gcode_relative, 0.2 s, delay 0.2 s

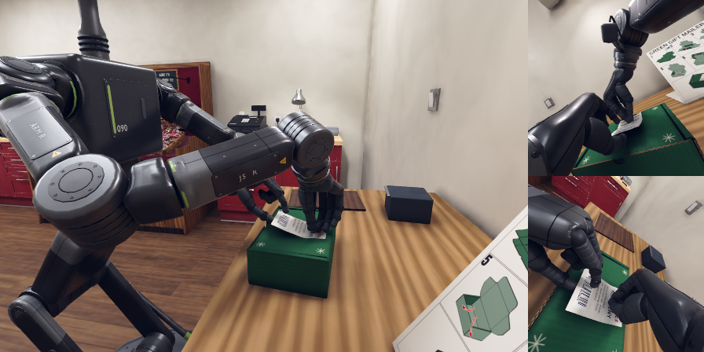R 541 -97 940, 0 0 -100, 27 96 0, 0, tips 12 43 123, 20 48 124, 4 48 124, -12 49 121, -28 50 109. L 467 -86 961, 69 -12 -71, -72 -11 -68, 12, tips 16 -26 125, 16 -62 126, 6 -44 70, -10 -40 65, -21 -39 58. Base. Camera 555 -633 1189, -20 95 -25, 98 21 -2

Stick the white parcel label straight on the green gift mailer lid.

T1 G91 G1 X-0.3 Y-0.8 Z0.1
T1 M100 (thumb) 0.0 1.6 -0.9
T2 G91 G1 X-15.0 Y10.4 Z5.4 A1.1 B1.7 C-2.0 S6.6
T2 M100 (thumb) 0.4 -4.6 0.0
T2 M100 (middle) 0.0 0.0 1.3
